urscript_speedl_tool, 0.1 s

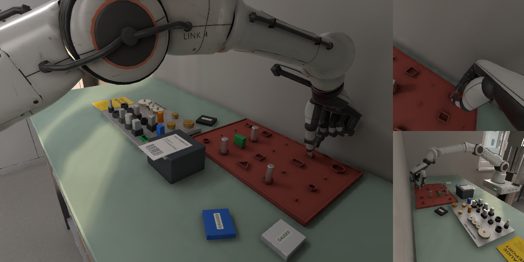R 350 339 595, 0 100 0, 79 0 61, 5, tips 21 47 176, 22 84 178, 9 62 105, -14 57 94, -30 55 85. Base. Camera 394, 2 46 89, 100 -3 0

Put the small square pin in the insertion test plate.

speedl(in_tool([0.000, 0.000, 0.000, 0.00, 0.00, 0.00]), a=5)
rq_move(255)
set_thumb([-0.002, 0.013, 0.000])
set_index([-0.003, -0.016, 0.000])
set_middle([0.000, 0.000, 0.000])
set_ring([0.000, 0.000, 0.000])
set_little([0.000, 0.000, 0.000])
set_base([0.000, 0.000, 0.00])
